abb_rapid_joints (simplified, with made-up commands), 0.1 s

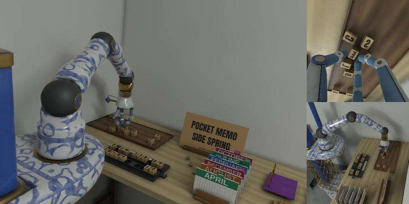R joints -20 61 -6 68 7 51 21, 624 169 54, 1 0 -100, 99 -15 1, 21, tips 0 -36 147, 8 5 147, -9 5 146. Torso joints 590. Base. Camera -483 -601 611, 84 46 -30, 51 -86 10
MoveAbsJ [-20.2,61.2,-6.5,67.9,7.5,50.8,21.1], v10, fine, tool0;
g_MoveTo 20.8;
Set_thumb [0.0,-35.6,146.6];
Set_index [8.2,5.2,146.9];
Set_middle [-8.6,4.8,146.5];
Set_torso [589.7];
Set_base [0.0,0.0,0.0];

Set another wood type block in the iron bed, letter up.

MoveAbsJ [-20.1,62.6,-6.3,67.7,7.5,49.5,21.1], v80, fine, tool0;
g_MoveTo 20.6;
Set_thumb [0.0,-36.2,146.6];
Set_index [8.5,5.4,147.0];
Set_middle [-8.5,5.2,146.8];
Set_base [0.1,0.0,0.0];
